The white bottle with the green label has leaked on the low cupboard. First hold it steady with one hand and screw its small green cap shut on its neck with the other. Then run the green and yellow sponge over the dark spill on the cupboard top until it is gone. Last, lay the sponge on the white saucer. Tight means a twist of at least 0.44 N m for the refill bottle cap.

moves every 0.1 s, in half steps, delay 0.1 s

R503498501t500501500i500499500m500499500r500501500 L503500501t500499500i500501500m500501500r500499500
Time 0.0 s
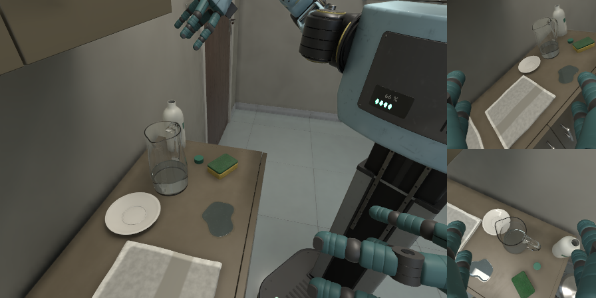C537 R477534411433571479474503596111t519434631i519566631m481566631r481434631e565531466 L532553282431535564572541555112t519566631i519434631m481434631r481566631e628582257

R500506507499502498500t500505500i500495500m500495500r500505500e495504499 L498504508500498500500t500488500i500512500m500512500r500488500
R492516518499506494500e488514502 L489510520503496501500
R480536537498514488500t500505500i500496500m500496500r500504500e476530502 L473522545508490498500t500489500i500511500m500511500r500489500e496512509
R465558559497524479500t500503501i500495501m500495501r500505501e473526501 L456538571512482498500t500499500i500501500m500501500r500499500e492530534
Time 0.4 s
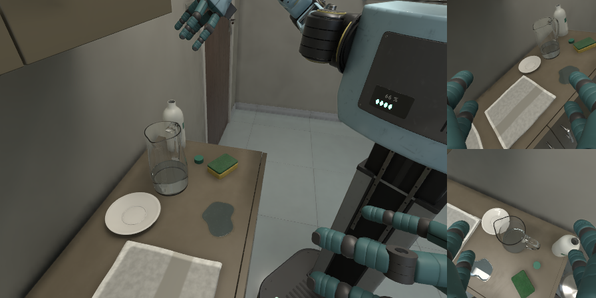C537 R477536412434573480475504597106t519439631i519561631m481561631r481439631e565532466 L531554283430534563572541557096t519555631i519444631m481444631r481556631e628582257

R452580578499532473500t500512502i500481503m500481503r500519503e476510502 L443552594516476496500t500489501i500517502m500517502r500483502e491540553
R445594589499536470500t500504501i500494502m500494502r500506502 L439564611520472495500t500496500i500504500m500504500r500496500e489550573
R446604591499538470500t500510501i500485502m500485502r500515502 L441572619523472496500t500489501i500517501m500517501r500483501e493556585
R447610588499542470500t500494498i500509497m500509497r500491497 L446578619525472500500t500477498i500535495m500535495r500465495e499558599
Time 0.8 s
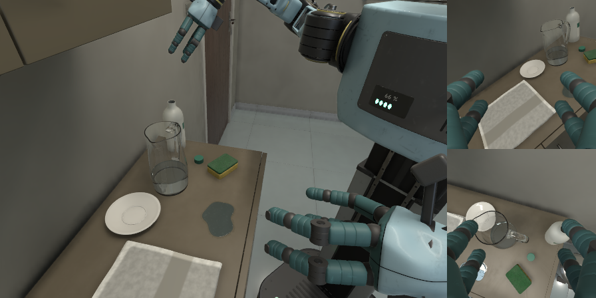C537 R470546422441580487489508599087t519447633i519550634m481550634r481450634e561534467 L523561295425532558566535567079t519548632i519453633m481453633r481547633e627588264

R450616582502542471500i500509497m500509497r500491497 L453586615526472501500t500503499i500496499m500496499r500504499
R451622576504544475500 L456596608527472503500
R458624568505544476500 L456606601528474505500
R466626561506546478500 L459612593527476507500
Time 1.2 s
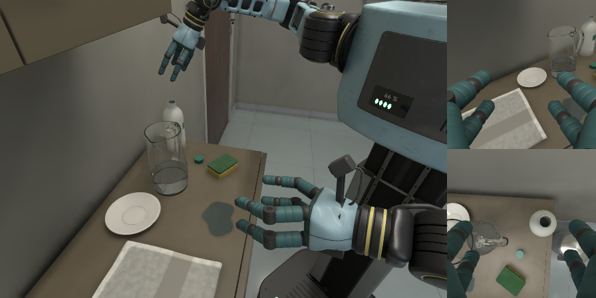C537 R460567437455589500516508598100t519442631i519558631m481558631r481442631e556530467 L513576315416523549553522581074t519547631i519457632m481457632r481543632e627596280

R476614546506542483500 L460610578526480508500e520520595
R484596532507538484500 L465602564521484509500e509512568
R492570518506528490500 L471584546516488507500e499506542
R498546508 L480562530512492505500e496502521
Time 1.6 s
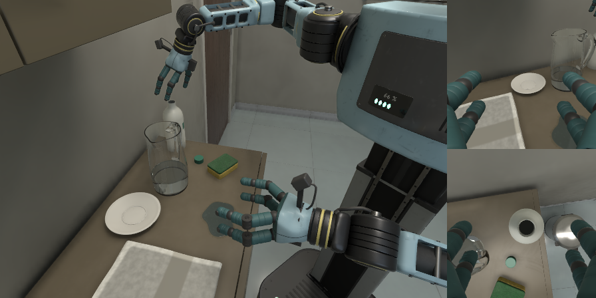C537 R456585445466593512538502593101t519441631i519559631m481559631r481441631e547528466 L506592328410513542544513589084t519550631i519450631m481450631r481550632e630600295

R501528502503508498500 L488538516
R502512499502504499500 L497520506
R502504499
hold
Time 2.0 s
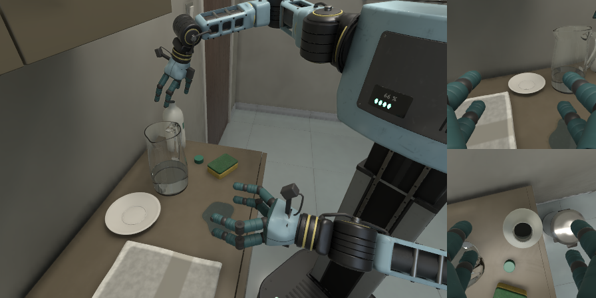C537 R456590446469594515543500590101t519441631i519559631m481559631r481441631e544528466 L504599330409510540541510591084t519550631i519450631m481450631r481550631e630600297

hold
hold
hold
hold
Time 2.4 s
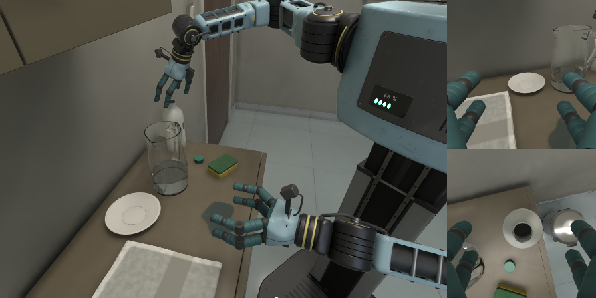C537 R456590446469594515543500590101t519441631i519559631m481559631r481441631e543528466 L504599331409510540541510591084t519550631i519450631m481450631r481550631e630600297

R504496500 L503498498
R506496499
hold
hold
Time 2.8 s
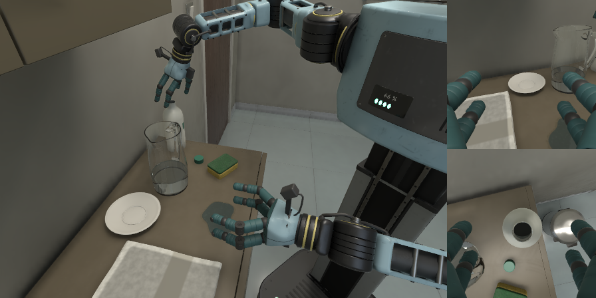C537 R456590446469594515543500590101t519441631i519559631m481559631r481441631e544528466 L504599330409510540541510591084t519550631i519450631m481450631r481550631e630600297

hold
R502500499t500502500i500499500m500499500r500501500 L503500501
R500508500t500505500i500495500m500495500r500505500 L496512505504498502500
R498520501t500505500 L489528513506496503500
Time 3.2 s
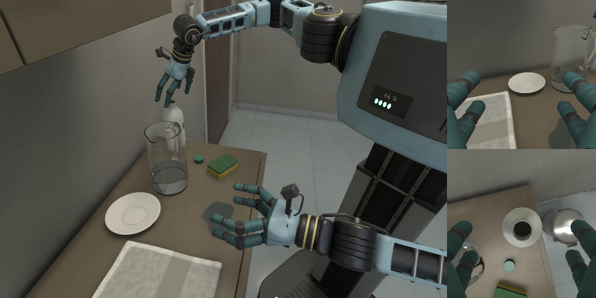C537 R456590446469594515543500590100t519442631i519558631m481558631r481442631e544528466 L504599330409510540541510591084t519550631i519450631m481450631r481550631e630600297

R496544505t500505500i500495500m500495500r500505500 L475556526511494507500
R491568505t500505500i500495500m500495500r500505500 L464578534516492507500
R490584506t500505500i500495500m500495500r500505500 L460594534516492507500
R491592505t500505500i500495500m500495500r500505500 L461594525515490505500
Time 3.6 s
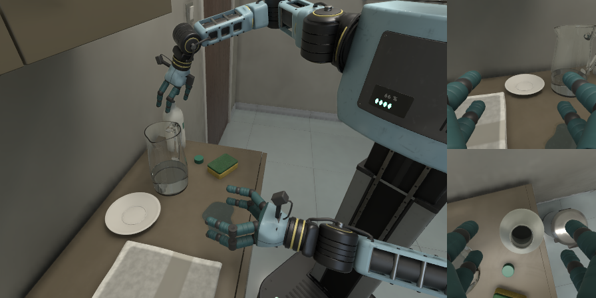C537 R455597446469594515543500590087t519449631i519552631m481552631r481448631e542528465 L500607335408504538538505592084t519550631i519450631m481450631r481550631e625600294

R495584503t500505500i500495500m500495500r500505500 L472576511511492503500
R501570502t500505500i500495500m500495500r500505500e479512496 L482552505
R503550501t500505500i500495500m500495500r500505500 L493526504
R505532501t500505500i500495500m500495500r500505500
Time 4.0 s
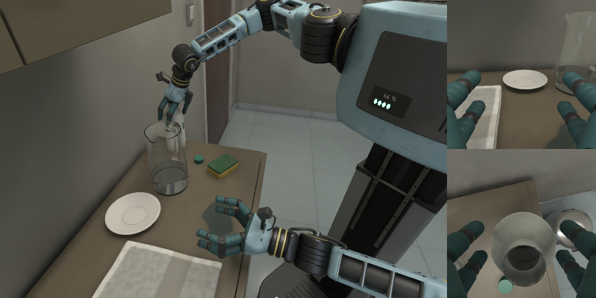C537 R454611447469594515543500590076t519455631i519547631m481547631r481453631e537528464 L495618338406500534534500594084t519550631i519450631m481450631r481550631e611596283

R504518500t500505500i500495500m500495500r500505500 L501502502
Rt500505500i500495500m500495500r500505500
Rt500505500i500495500m500495500r500505500
Rt500505500i500495500m500495500r500505500
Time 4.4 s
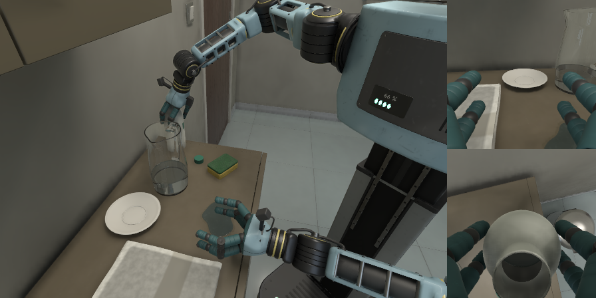C537 R454614447469594515543500590064t519461631i519541631m481541631r481459631e536530464 L494619338406500534534500594084t519550631i519450631m481450631r481550631e610595283

Rt500505500i500495500m500495500r500505500
Rt500501500i500495500m500495500r500505500
Ri500499500m500499500r500501500
Rt500514498i500480497m500479497r500521497
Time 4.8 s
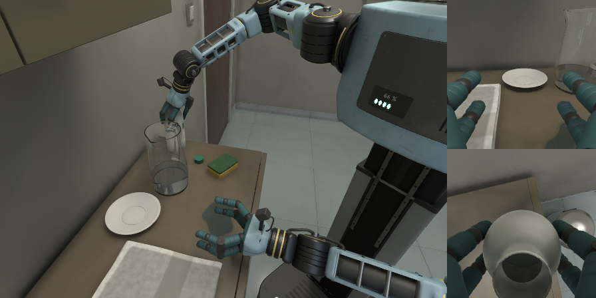C537 R454614447469594515543500590059t519463631i519538631m481538631r481462631e536530464 L494619338406500534534500594084t519550631i519450631m481450631r481550631e610595283

Rt500528493i500461488m500461488r500539488
Rt500536487i500449477m500449477r500551477
hold
Rr500547478
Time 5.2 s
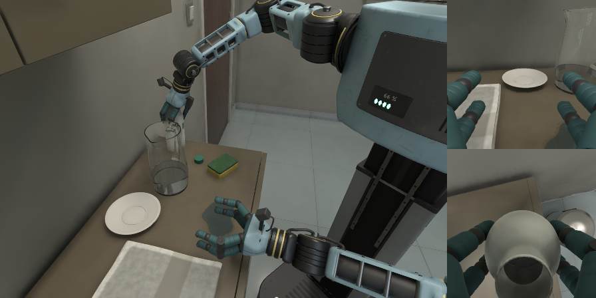C537 R454614447469594515543500590051t519467630i519535631m481535631r481466631e536530464 L494619338406500534534500594084t519550631i519450631m481450631r481550631e610595283

Rt499531489
Rm500450477
R503488501
R504474500
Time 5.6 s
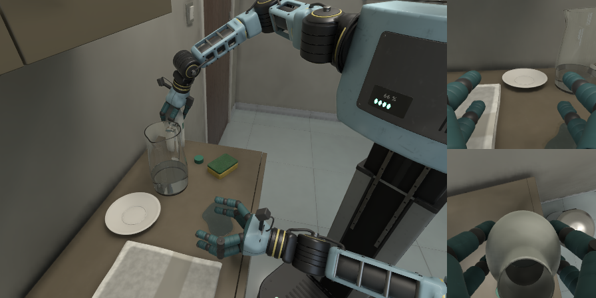C537 R454614447469594515543500590050t519468630i519534631m481535631r481467631e536530464 L494619338406500534534500594084t519550631i519450631m481450631r481550631e610595283

R510444501500498500500
R520410502501496497500 L503498498501500502500
R534378503500494496500e554484510
R545360502501494495500e564486512
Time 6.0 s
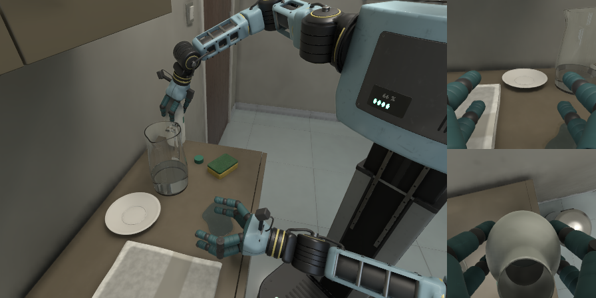C537 R455606448469594515542499591050t519468630i519534631m481535631r481467631e539528465 L494619338406500534534500594084t519550631i519450631m481450631r481550631e610595283

R554356494500494493500e562486508
R563356485502494492500e554490506
R566364471502494492500 L503500501
R569368456502494492500
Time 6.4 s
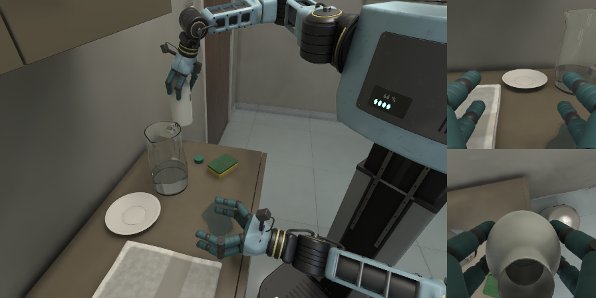C537 R463584446472595514539497592050t519468630i519534631m481535631r481467631e549526466 L494619338406500534534500594084t519550631i519450631m481450631r481550631e609595283

R570380437502494492500
R571390418500494493500
R567406400500492493500e478498499
R563426384499492494500e457502497
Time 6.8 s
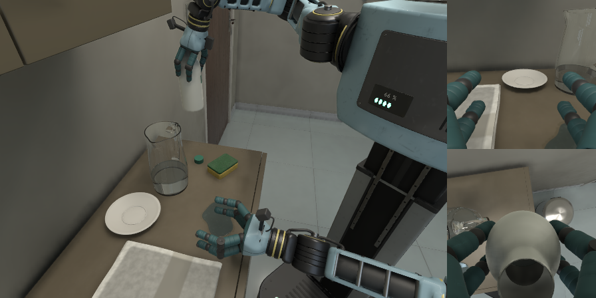C537 R474565437475596515536495593050t519468630i519534631m481535631r481467631e553524466 L494619338406500534534500594084t519550631i519450631m481450631r481550631e609595283

R555450370499492494500
R544472360498492497500
R536494353499492498500
R528514351497492499500
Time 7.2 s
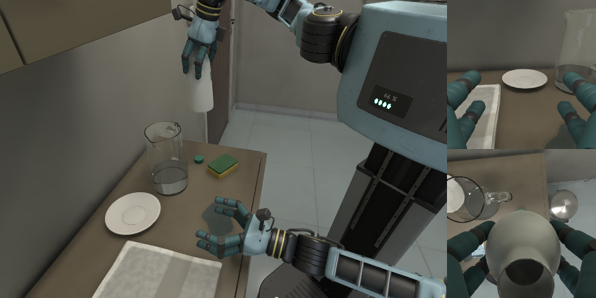C537 R481558419477596514532494594050t519468630i519534631m481535631r481467631e545524466 L494619338406500534534500594084t519550631i519450631m481450631r481550631e609595283

R520532350496492500500
R513546354496492500500
R508556357497490502500
R504566362495490503500
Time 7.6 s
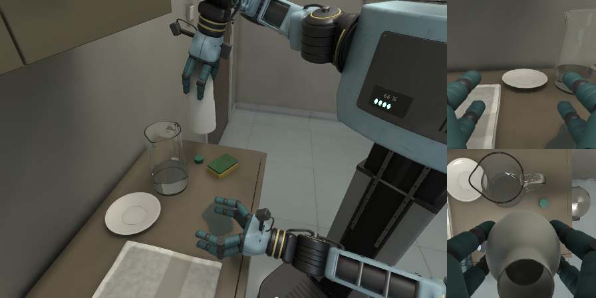C537 R484563394476596512528495596050t519468630i519534631m481535631r481467631e525525459 L494619338406500534534500594084t519550631i519450631m481450631r481550631e609595283

R501574364495492503500
R498580368496492505500
R498586372496492505500e413566396
R498590375496492505500e428562394
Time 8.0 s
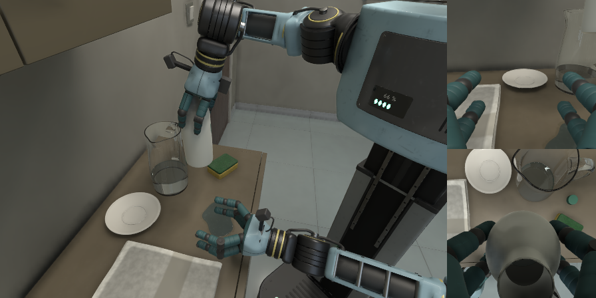C537 R483575373474596510523496597050t519468630i519534631m481535631r481467631e505533445 L494619338406500534534500594084t519550631i519450631m481450631r481550631e609595283

R500594378496492505500
R500598383496492505500
R510596388497490506500
R521588396496490505500
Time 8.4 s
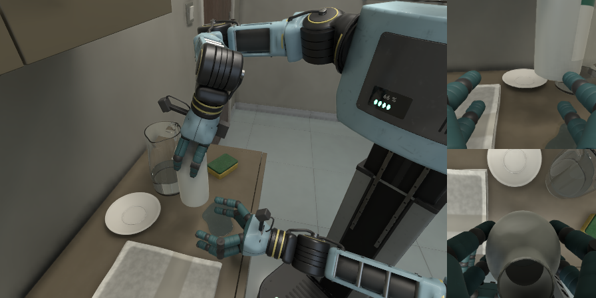C537 R482590354471596507520498598050t519468630i519534631m481535631r481467631e494543428 L494619338406500534534500594084t519550631i519450631m481450631r481550631e610596283

R546568411496490505500
R575540430
R596518445
R604504457
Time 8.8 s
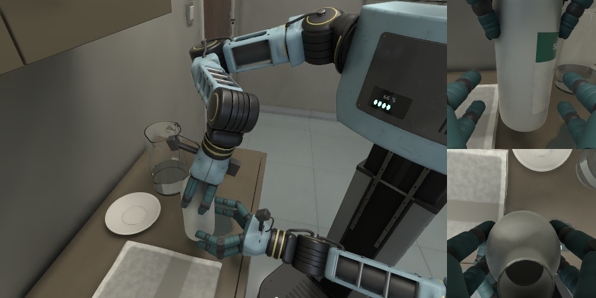C537 R487600342469595505515500599050t519468630i519534631m481535631r481467631e491551414 L494620338406500534534500594084t519550631i519450631m481450631r481550631e610596284

R591498466e496512436
R568496475e495500450
R544496484e495490466
hold
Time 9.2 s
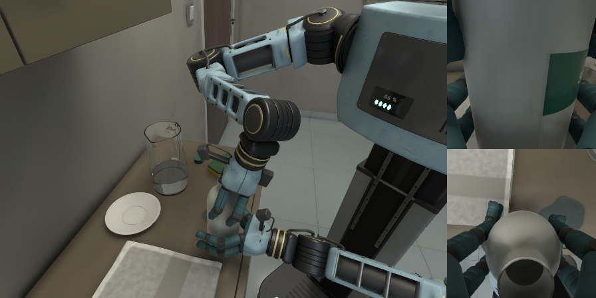C537 R502601335468595504515501599050t519468630i519534631m481535631r481467631e491554404 L494619338406500534534500594084t519550631i519450631m481450631r481550631e610596284

hold
hold
hold
hold
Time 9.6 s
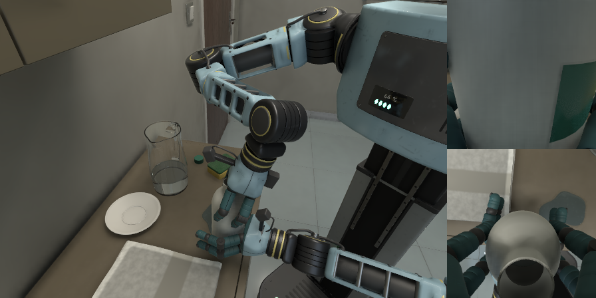C537 R504601335469595504515501599050t519468630i519534631m481535631r481467631e490554402 L494619338406500534534500594084t519550631i519450631m481450631r481550631e609595283

hold
Lt500488500i500511499m500511499r500489499
L503498501498500501500
Lt500488500i500511500m500511500r500489500
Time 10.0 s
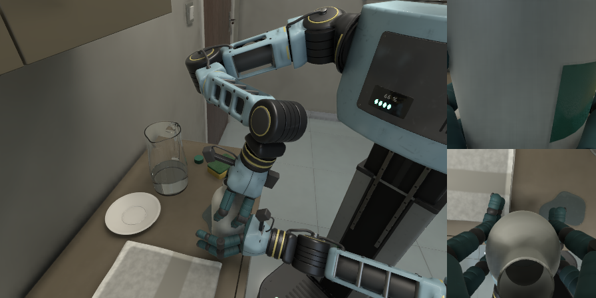C537 R504601335469595504515501599050t519468630i519534631m481535631r481467631e490554402 L494619338406500534534500594074t519545631i519454631m481454631r481546631e609595283

Lt500488500i500512500m500512500r500488500
L503498498500500500500t500488500i500512500m500512500r500488500
Lt500488500i500512500m500512500r500488500
Lt500488500i500512500m500499500r500488500
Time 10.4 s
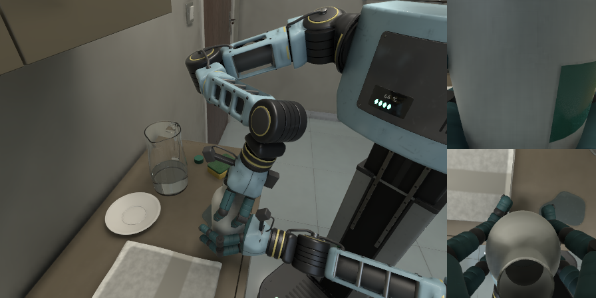C537 R504601335469595504515500599050t519468630i519534631m481535631r481467631e490554402 L494619338406500534534501594046t519530631i519468631m481468631r481532631e609595284

L503498501502500499500t500502500i500512500r500488500
Lt500502500i500501500m500499500
Lt500494498i500506498m500516497r500495498
Lt500489497i500506497m500516497
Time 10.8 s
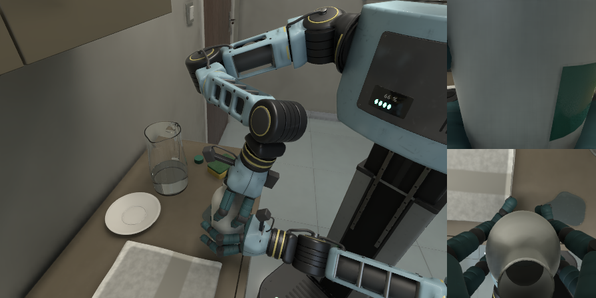C537 R504601335469595504515501599050t519468630i519534631m481535631r481467631e490554402 L494619338406500534534500594036t519527631i519476631m481467631r481522631e610595284

Lt500490498i500509497m500512498r500496498
Li500510498r500493498
Lt500494499i500510498r500492498
R503498501t500516497i500473493m500472493r500526493 Lt500493498i500511497m500507498r500491497
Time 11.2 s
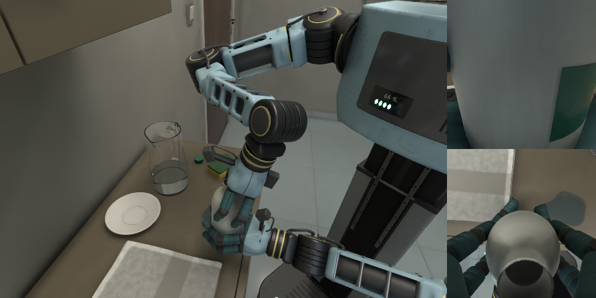C537 R504601335469595504515500599050t519468630i519534631m481535631r481467631e490554402 L494619338406500534534500594026t519521630i519478630m481477630r481520630e610595284

R503498501500502500500t500499500i500501500m500501500r500499500e498492497 Lt500492498i500512496m500509498r500491497
R503490501t500498500i500502500m500502500r500498500e494480497 Lt500492498i500513496m500510498r500490497
R502476499500500500500t500496500i500504500m500504500r500497500e490466494 Lt500491498i500514496m500511498r500489497
R503448498t500490500i500509500m500509500r500491500e484442493 Lt500490497i500515495m500512497r500488496
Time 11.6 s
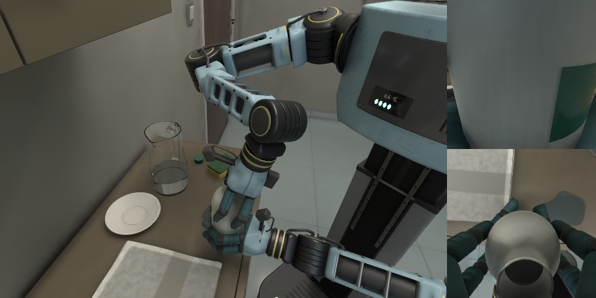C537 R504601335469595504515500599055t519465630i519537631m481537631r481464631e490553402 L494619338406500534534500594025t519520629i519479629m481477629r481519629e609595283

R504416500t500488501i500510500m500510500r500489500e484420488 Lt500489496i500517494m500513496r500486495
R504400500502496499500t500492501i500507500m500507500r500491500e485412490 Lt500488496i500518494m500514496r500485495
R504404502503492498500t500498501i500503500m500502500r500496500e489424497 Lt500488496i500519494m500515496r500484494
R502416503507482496500m500499500r500500501 Lt500487496i500519493m500516495r500483493
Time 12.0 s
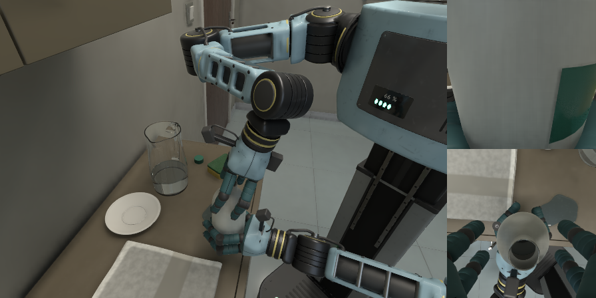C537 R504589335469595504514500599075t519454631i519546631m481546631r481454631e488542401 L494620338406500534534500594024t519520629i519480629m481478629r481519629e609595283

R500426509510472494500i500499500r500501500 L502498499t500486496i500520493m500517495r500482493
R498434517514462492500 Lt500486495i500521491m500518494r500481492
R497442527516456488500 Lt500485495i500522491m500519494r500480492
R494452538517454486500 Lt500484494i500523490m500520493r500479491
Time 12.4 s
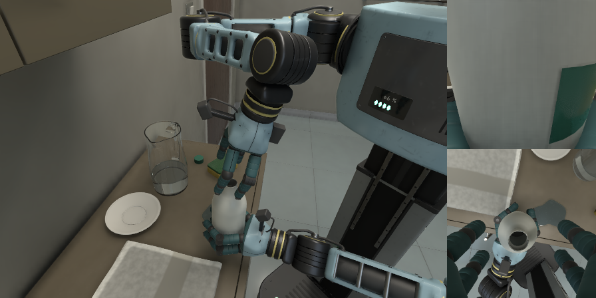C537 R503577336471596505498495600074t519455631i519545631m481546631r481455631e487534402 L494620338406500534534500594023t519519629i519480629m481479629r481518629e610596283

R493460548519454485500
R489470562520456482500 Lt500483494i500525490m500522492r500477490
R487480570520456482500 Li500526489m500523492r500476490
R484490581519456480500 Lt500482493i500527488m500524491r500475489
